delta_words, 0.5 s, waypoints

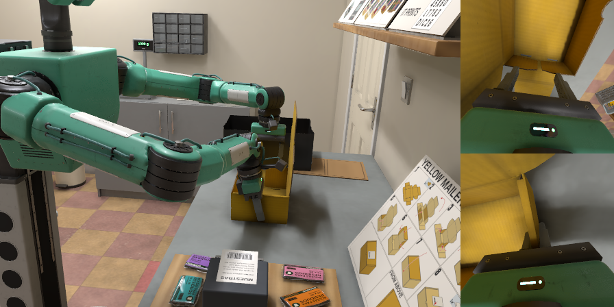R 99 542 1066, 26 97 -3, -14 1 -99, 10. L 132 460 1308, 0 100 0, -99 0 14, 77. Base. Camera 565, 1 32 95, 100 -2 0

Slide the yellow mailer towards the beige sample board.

R left 5 down 1 near 28 tipaway 0 close 9 L right 4 up 12 away 25 ccw 19 close 25 B500500500
